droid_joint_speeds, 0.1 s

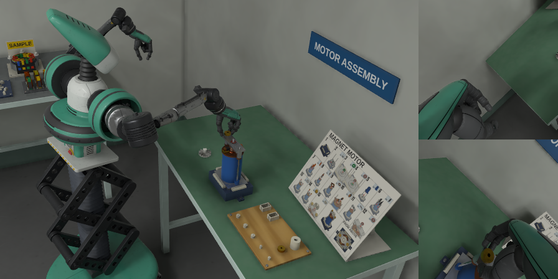R joints 50 118 -37 125 96 -54 28, 401 -421 234, 0 0 -100, 99 -11 0, 28, tips 15 25 124, 24 68 126, 6 68 125, -10 41 66, -21 39 59. L joints 84 58 -35 123 -94 101 -146, 410 183 339, -1 0 -100, -91 42 1, 8, tips 15 -31 124, 15 -63 126, 7 -44 74, -10 -40 66, -22 -39 59. Torso joints 260. Base. Camera -631 -1512 1161, 55 64 -54, 77 -64 3

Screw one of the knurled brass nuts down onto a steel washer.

[0.95, -0.64, -0.71, -0.69, 1.06, -0.62, -2.73, 0.71, 0.000, 0.000, 0.000, 0.000, 0.000, 0.000, 0.000, 0.000, 0.000, 0.000, 0.000, 0.000, 0.000, 0.000, 0.000, 0.01, -0.01, -0.01, -0.01, 0.00, 0.01, 0.00, 0.92, 0.000, 0.000, 0.000, 0.000, 0.000, 0.000, 0.000, 0.000, 0.000, 0.000, 0.000, 0.000, 0.000, 0.000, 0.000, -0.002, 0.000, 0.000, 0.00]
